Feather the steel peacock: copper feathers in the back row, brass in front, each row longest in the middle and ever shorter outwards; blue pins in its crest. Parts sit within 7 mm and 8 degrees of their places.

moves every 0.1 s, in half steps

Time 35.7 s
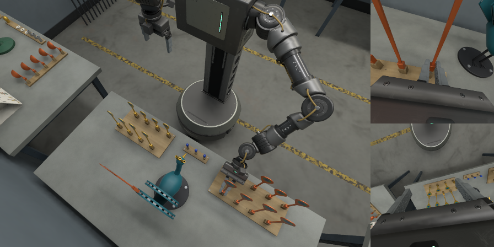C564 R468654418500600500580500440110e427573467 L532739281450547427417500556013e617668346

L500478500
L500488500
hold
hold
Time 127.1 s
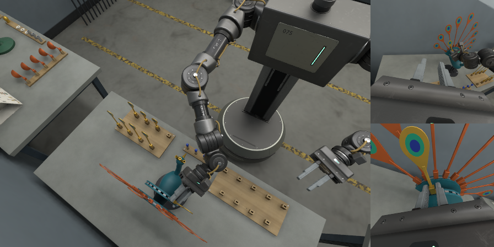C564 R482700270428527436437435543018e504658374 L587669278417520449447500585030e707639297

R531484532501500498500
R534474543497498495512
R524460553494494492500
R506448566491492487500
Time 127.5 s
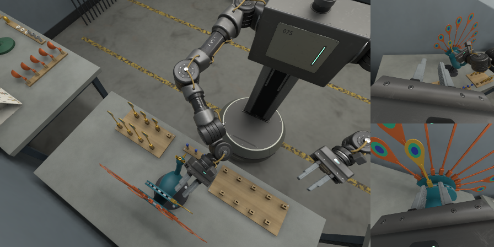C564 R487694278431528434434439543030e497658379 L587669278417520449448500585030e707639297

R488444580487490482500
R475452588483490479500
R467462595482490476500e411510614
R464474598480490474500e421508623
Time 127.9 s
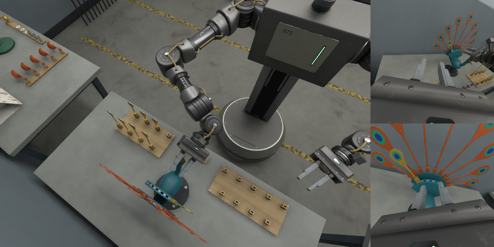C564 R484686293438530427424451544030e480658398 L587669278417520449448500585030e707639297

R461488601480492474500e431498626
R462500606480494476500
R463510608481496478500
R465520609483498479500
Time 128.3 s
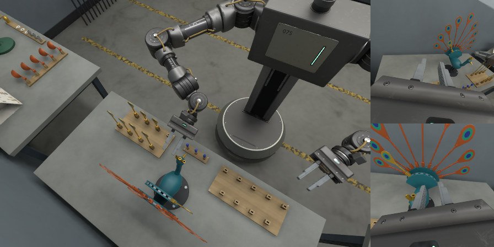C564 R476685316447529420416472546030e468657422 L587669278417520449448500585030e707639297

R467532609485500481500
R470544606484500483500
R470550606485500485500
R473556602487502488500
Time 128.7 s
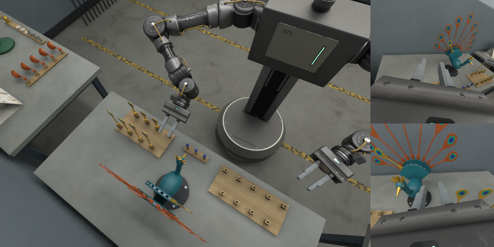C564 R470694336451527417413487548030e465659446 L587669278417520449448500585030e707639297

R475562603489502488500
R476570599490504491500
R477578595491504495500
R481584588492506498500
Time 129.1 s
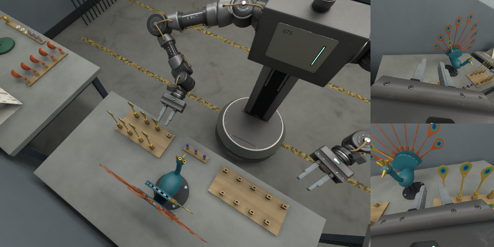C564 R466708356450525417414495550030e467666462 L587669278417520449448500585030e707639297

R482588584494506498500
R482590576494506498500
R482598570494506498500
R484598558494506498500e517546499
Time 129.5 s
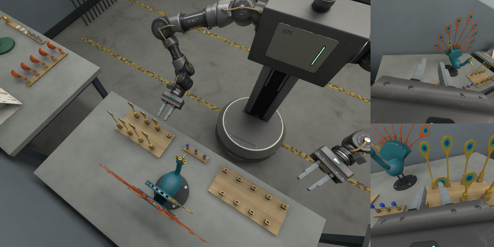C564 R463723369448522418415498553030e470674468 L587669278417520449448500585030e707639297

R483594539496506499500
R477578514496506499500
R475562493
R472538475
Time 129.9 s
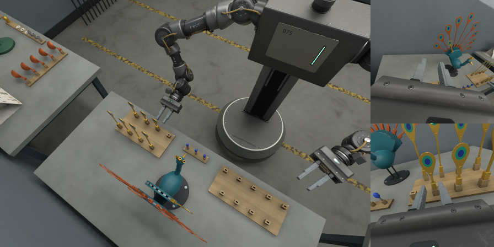C564 R458740372445520419417500556030e473682465 L587669278417521449447500585030e707639297

R469522462
R472512461
R480508469
R488504482
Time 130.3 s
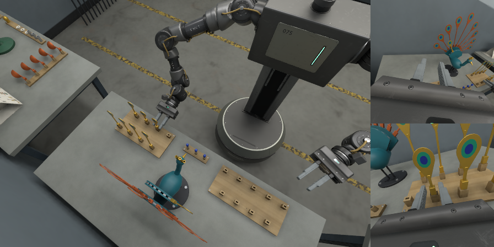C564 R454743366445521419417500556030e473684460 L587669278417521449447500585030e707639297

R494502492
R499500498
hold
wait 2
R500500500500500500478
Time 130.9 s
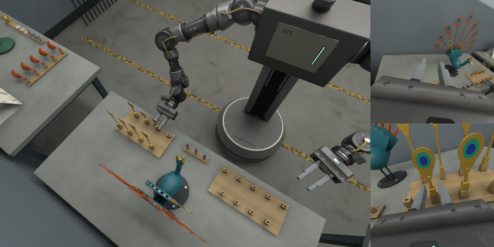C564 R453743365445521419417500556030e473684460 L587669278417520449447500585030e707639297

hold
hold
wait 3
R500498500
R502492501
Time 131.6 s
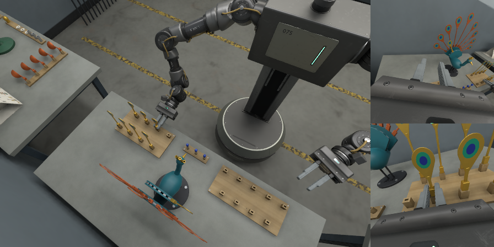C564 R453743365445521419417500556013e473684460 L587669278417520449447500585030e707639297

R500482500
R500470500
R500464500
R502466501
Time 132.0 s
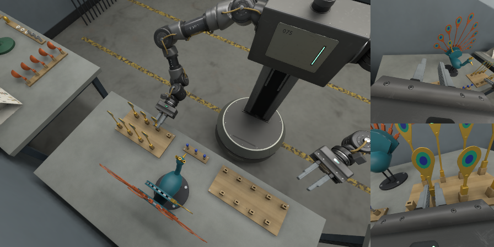C564 R453738365445521419417500556013e472681461 L587669278417520449447500585030e707639297

R500472500
R500482500
hold
hold
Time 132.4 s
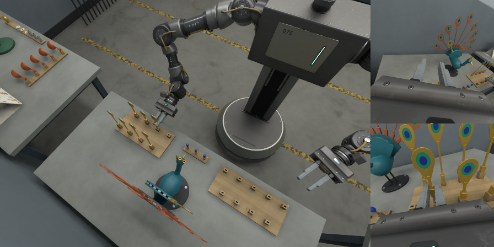C564 R453735365445521419417500556013e471679463 L587669278417520449447500585030e707639297

hold
R502498492e498498487
R504492478
R508480459
R512466443503500503500
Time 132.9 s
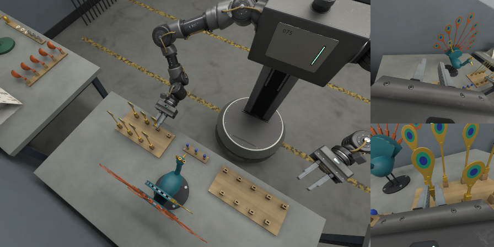C564 R454733361445521419417500556013e471679460 L587669278417520449447500585030e707639297

R516444428507498506500
R521426421509498507500
R525414420510498509500
R526410422509496511500
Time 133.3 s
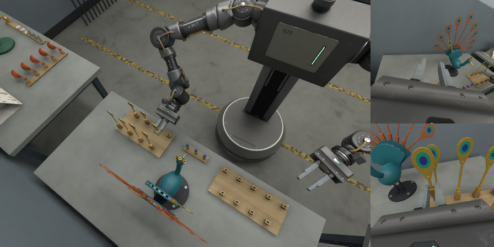C564 R457721347445523420417493555013e469675452 L587669278417520449447500585030e707639297

R528410425511496513500e489462451
R529410427513496514500
R533414426514496516500
R538416426515496519500
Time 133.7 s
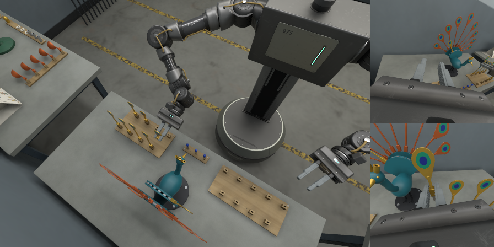C564 R462706334444524420417483553013e467668442 L586669278417521449447500585030e707639297

R540422424517498521500
R543426423516498523500
R545438423516498523500
R550446421518496526500
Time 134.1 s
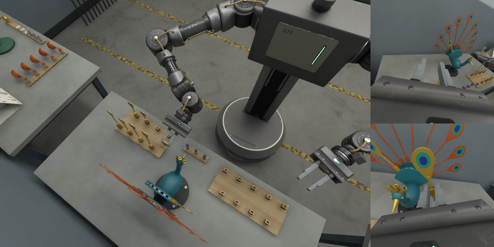C564 R471690317442524422420463548013e468663428 L587669278417521449447500585030e707639297

R550460419519498528500
R553474417518498530500
R553490417517498530500
R556502414517498530500
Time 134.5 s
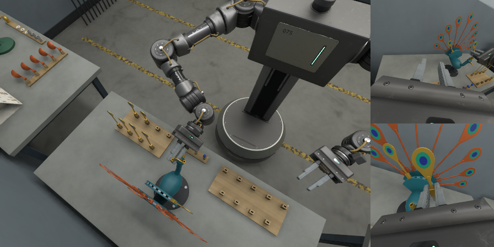C564 R479684303439522424428445542013e475660408 L587669278417521449447500585030e707639297

R553518415515500529500
R549530414513502529500
R544544413511502526500
R538552411510502524500
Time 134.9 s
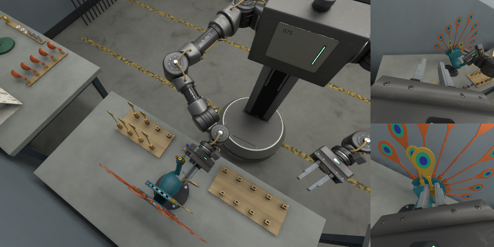C564 R490689284434516427442426535013e488658388 L587669278417521449447500585030e707639297

R525558413509502519500
R513556418508502517500
R495546430505502512500
R485530444
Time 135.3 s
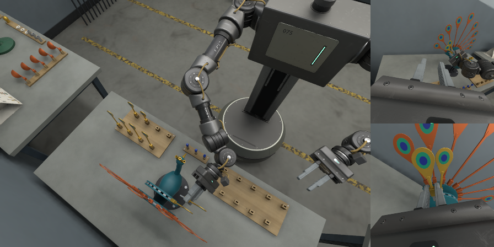C564 R493699269431512428452418532013e506663374 L587669278417521449447500585030e707639297

R479514463501500502500
R481506480
R488502492
hold
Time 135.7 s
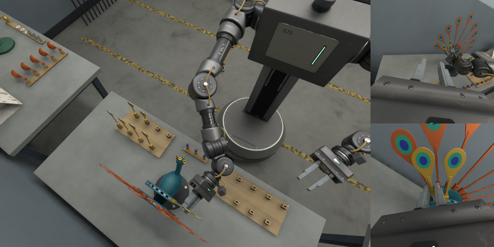C564 R490701262431512429454417531013e511665371 L587669278417521449447500585030e707639297

hold
hold
R498500501500502500500
R495500503
R493502504500502500500
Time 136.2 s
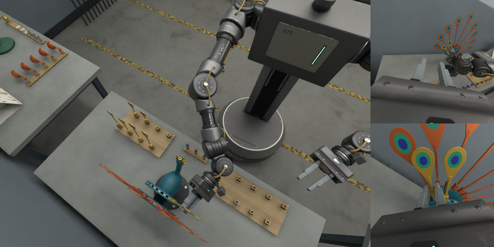C564 R489701262430512429454417532013e512665371 L587669278417520449447500585030e707639297

R490506507
R487512511
R484514512
R484514512
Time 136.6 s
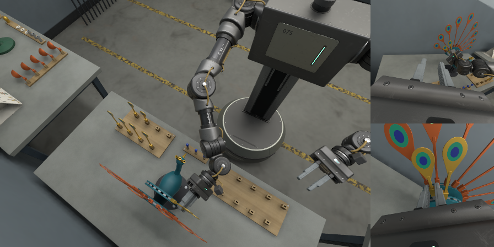C564 R487703263430512430454417532013e510666372 L587669278417520449447500585030e707639297

R484512512
R487508509
R490506507
hold
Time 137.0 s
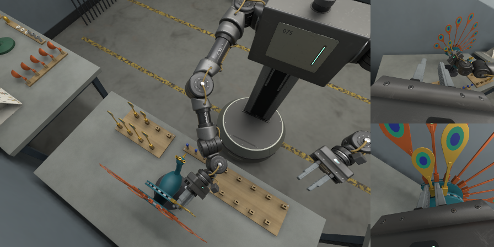C564 R484705265430512430454417532013e508667373 L587669278417521449447500585030e707639297

hold
R499500502500500500510
R499500502500500500505
hold
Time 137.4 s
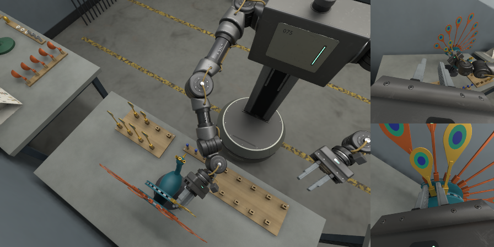C564 R484706265430512429454417531023e508667373 L587669278417520449447500585030e707639297

hold
hold
R500498500
R502498501
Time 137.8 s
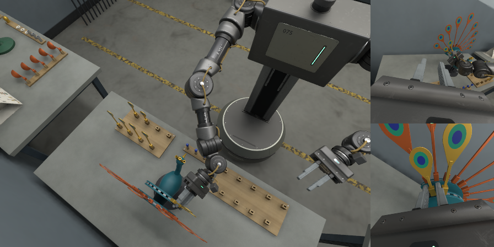C564 R484705265430512429454417532018e508667373 L587669278417520449447500585030e707639297

R508498509
R516496517
R527492530
R535486543498502499512
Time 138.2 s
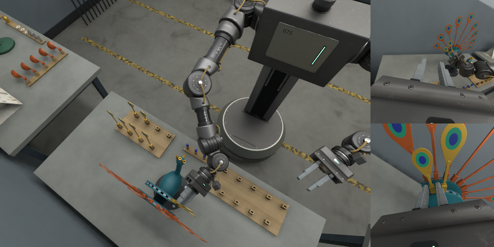C564 R486705267430512429454417532018e506665374 L587669278417521449448500585030e707639297

R533474553499502498500
R521458558498500493500
R498438566495500488500
R479426573493500481500
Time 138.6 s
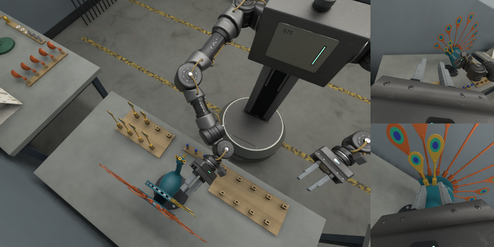C564 R492699277430513429452419533030e496659381 L587669278417520449448500585030e707639297

R462428576490502476500
R453436576489502472500e423518596
R448454579490502468500e430544607
R448472579491502466500e446570609
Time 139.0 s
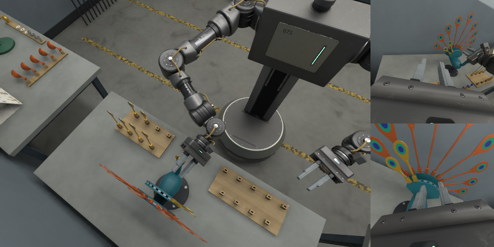C564 R485686292433520429439430538030e481662399 L587669278417520449448500585030e707639297

R448490581490504464500
R452508582490504464500
R454526581491504464500
R459538580493506465500
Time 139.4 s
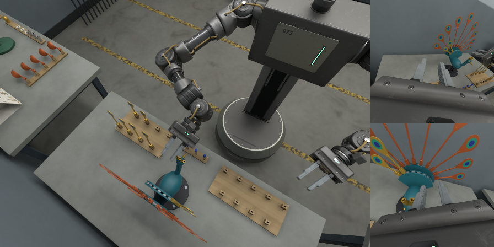C564 R475685308437531429425449543030e477681419 L587669278417520449448500585030e707639297

R460550580493506465500
R460558580493506467500
R461568578494508469500
R464576577496508470500
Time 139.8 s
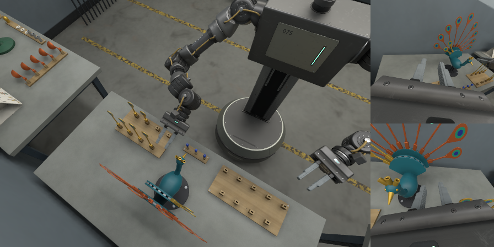C564 R467698325444543429417472548030e485701434 L587669278417520449448500585030e707639297

R467584572498508472500
R468590568498508472500
R467594563499508475500e511520578
R465598559498508477500e515518573
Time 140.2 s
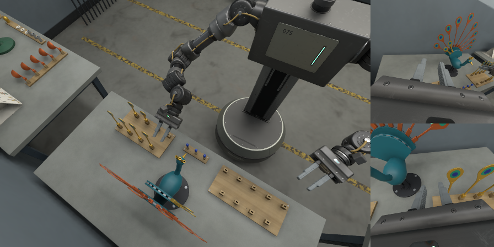C564 R461715339450552431416488552030e488707449 L587669278417520449448500585030e707639297

R462602547500506479500e516516561
R460600537501506482500
R460586516501506488500
R464570496500504492500
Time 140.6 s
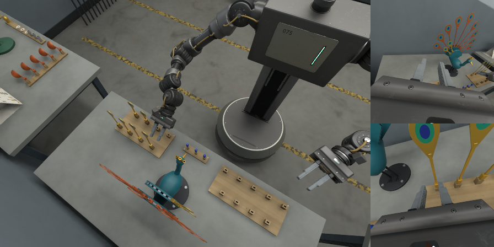C564 R454732346454558433417498555030e491710457 L587669278417520449448500585030e707639297

R469552477
R474540468
R482526470
R487518480
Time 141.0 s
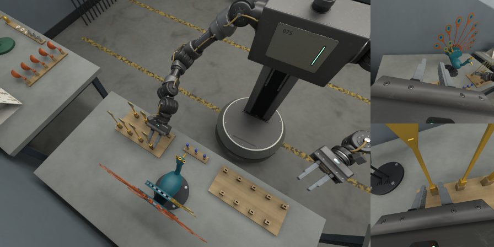C564 R448743341455559433417500556030e492711452 L587669278417521449447500585030e707639297

hold
hold
hold
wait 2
R500500500500500500479
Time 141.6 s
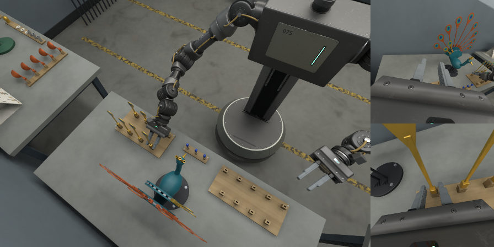C564 R447743340454559433417500556030e492711451 L587669278417520449447500585030e707639297

hold
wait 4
R500500500500500500495
hold
R500494500
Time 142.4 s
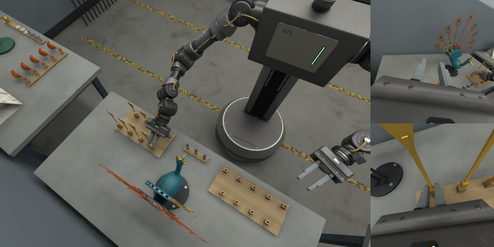C564 R447743340454559433418500557013e492711451 L587669278417520449447500585030e707639297

R500488500
R500476500
R500466500
R500462500e495494496
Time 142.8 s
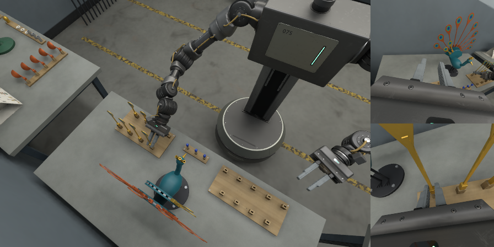C564 R447740340454559433418500557013e491710451 L587669278417521449447500585030e707639297

R500468500
R502480501
R500488500
hold
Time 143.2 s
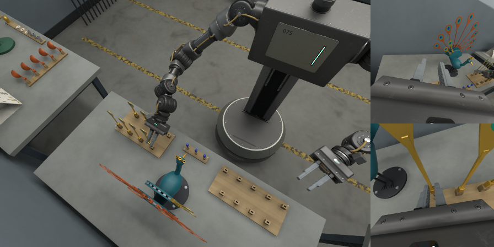C564 R447735340454559433417500557013e490709450 L587669278417520449447500585030e707639297

hold
hold
R504492495
R508480488
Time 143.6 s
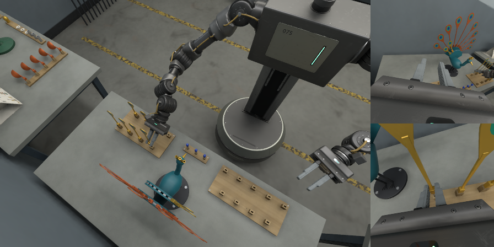C564 R447734339454559433418500557013e490709450 L587669278417521449447500585030e707639297

R514462473
R518448457
R523432440501500502500
R527420429e501486409
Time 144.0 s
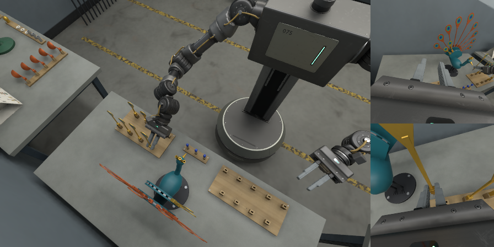C564 R451724330454559434417499556013e489707441 L587669278417521449447500585030e707639297

R530412423503500505500e507480396
R530410423505500505500
R532406424504500507500
R532408424504500507500
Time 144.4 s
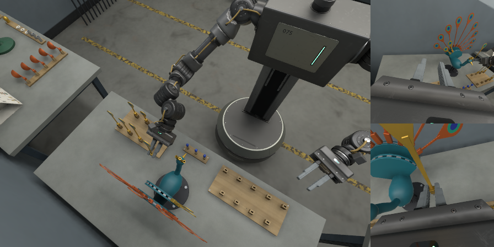C564 R457706315452559435418495557013e490702421 L587669278417521449447500585030e707639297

R533412422506500508500
R532418418506500508500
R534428410504500507500
R534438404502500507500
